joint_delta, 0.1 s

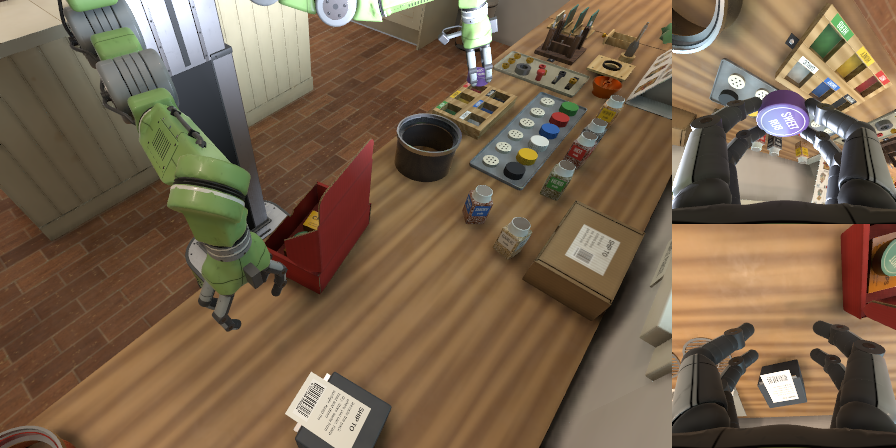R joints 12 5 65 30 44 -125 -57, 564 -296 172, 0 0 -100, 1 100 0, 65, tips 18 -40 146, 18 40 146, -18 40 146, -18 -41 147. L joints 42 -7 69 46 35 -107 -61, 484 549 202, 27 21 -94, -60 80 1, 46, tips 19 30 146, 18 -32 146, -18 -29 146, -18 28 146. Torso joints 778. Base. Camera 876 -412 727, -44 46 -77, 72 70 0

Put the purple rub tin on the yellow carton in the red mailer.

R500500500500500500500501t500499500i500500500m500501500r500500500 L439411547552495485544485t500491498i501514497m501514497r501488497 B500500500
